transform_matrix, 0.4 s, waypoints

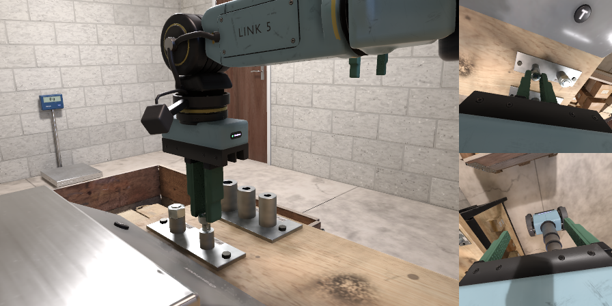R 416 67 216, 0 0 -100, 0 -100 0, 110. L 345 610 60, 1 0 -100, 100 8 1, 19. Camera -22 892 251, 72 -65 -24, -67 -74 -3
right matrix: 1.000 0.000 0.000 0.416 0.000 -1.000 0.000 0.067 0.000 0.000 -1.000 0.216; gripper: 0.110
left matrix: -0.083 0.996 0.011 0.345 0.997 0.083 0.001 0.610 0.001 0.011 -1.000 0.060; gripper: 0.019

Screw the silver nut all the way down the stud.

left matrix: 0.777 0.629 0.011 0.346 0.629 -0.777 -0.002 0.609 0.007 0.008 -1.000 0.060; gripper: 0.013
